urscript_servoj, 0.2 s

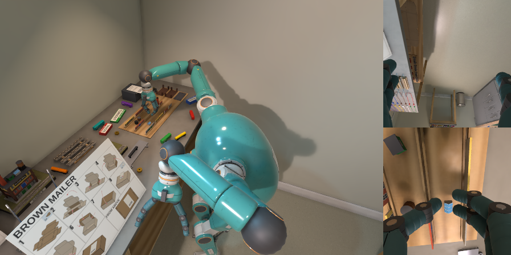R joints 95 108 -65 113 -70 90 55, 404 -406 73, -8 5 -100, -90 42 9, 13, tips 0 -16 145, 12 15 147, -12 15 147. L joints 57 129 3 138 -63 104 -145, 299 381 207, 12 46 -88, -96 27 1, 126, tips 0 75 145, 12 -74 147, -12 -74 147. Torso joints 387. Base. Camera 273 717 866, -9 -77 -63, -100 6 6
servoj([1.6580, 1.8901, -1.1267, 1.9754, -1.2142, 1.5652, 0.9524]) # right
rq_move(228) # right
set_thumb([0.000, -0.016, 0.145]) # right
set_index([0.012, 0.015, 0.147]) # right
set_middle([-0.012, 0.015, 0.147]) # right
servoj([1.0029, 2.2483, 0.0505, 2.4017, -1.1067, 1.8213, -2.5271]) # left
rq_move(0) # left
set_thumb([0.000, 0.075, 0.145]) # left
set_index([0.012, -0.074, 0.147]) # left
set_middle([-0.012, -0.074, 0.147]) # left
set_torso([0.387])
set_base([0.000, 0.000, 0.0000])

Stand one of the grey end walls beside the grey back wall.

servoj([1.5956, 2.0703, -1.1618, 1.9978, -1.1752, 1.5063, 0.7893]) # right
rq_move(229) # right
set_index([0.012, 0.015, 0.146]) # right
set_middle([-0.012, 0.015, 0.146]) # right
servoj([1.0007, 2.2491, 0.0517, 2.4014, -1.1073, 1.8208, -2.5272]) # left
